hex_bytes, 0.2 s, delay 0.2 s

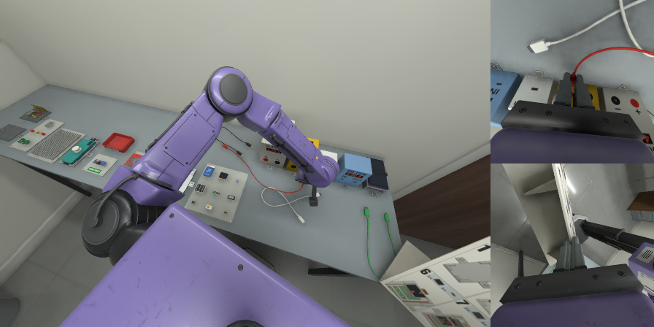R 676 369 -112, -39 87 -31, -68 -50 -53, 2. L 244 601 322, 11 93 36, -95 0 30, 11. Base. Head 32 56. Camera 652, 0 83 56, 100 0 0

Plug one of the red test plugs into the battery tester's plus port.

800800800800800800FFF7BC802820800800800FFB800800800800800
